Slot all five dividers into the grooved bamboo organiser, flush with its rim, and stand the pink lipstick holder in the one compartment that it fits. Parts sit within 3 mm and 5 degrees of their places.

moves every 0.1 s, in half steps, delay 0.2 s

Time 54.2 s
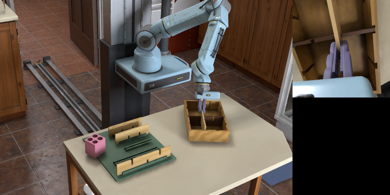C530 R570740632500586449400499499005e590645720

R500522500
R500514500
hold
hold
R500500500
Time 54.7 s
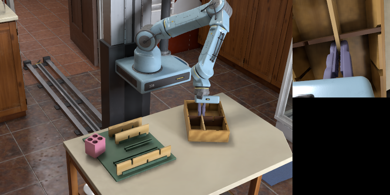C530 R570744632500586449400499499005e592649718

hold
hold
hold
R500500500500500500510
hold
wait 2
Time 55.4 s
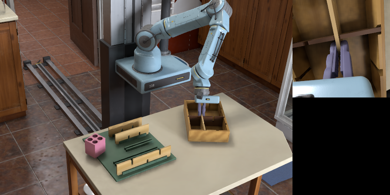C530 R570744632500586449400499499008e592649718

R498492501
R496472501
R492448500
R490422495500502500500e471448521
R479416477498512501506e478462517
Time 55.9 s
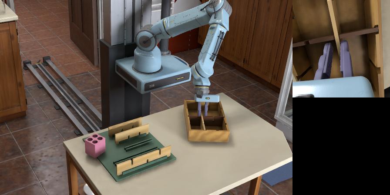C530 R570741632500586449400499499016e591647719

R458436448498526501500e495500489
R436464423496538499509
R426486411494546502500
R424498412494548502506
R424502410494548502500
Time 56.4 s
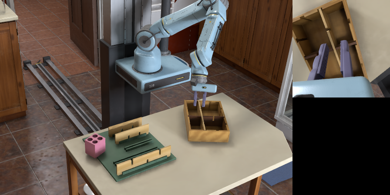C530 R560724621491585448401499516026e587643717

R422500410494546502505
R424500412493546504500
R427502413493546504505
R425504414495546504500
R423508414495544504503
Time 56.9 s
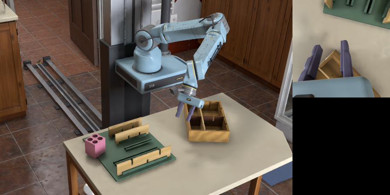C530 R539724597466582453418499557037e586664695

R433514421494534502500
R445518433496526501500
R459520452498514501500
R479518471498506501500
R492510488
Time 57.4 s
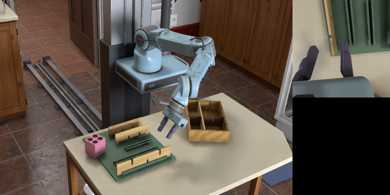C530 R521727575449579466444499583045e569682671

hold
hold
hold
R497518488500500500491
R491536478500500500475
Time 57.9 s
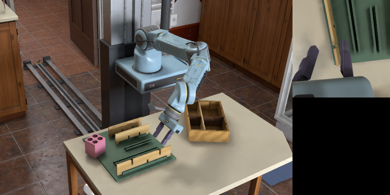C530 R518729572448579467446500584045e565685668

R484552467
R481556464501500502481
R482550468
R487532477
R495514489
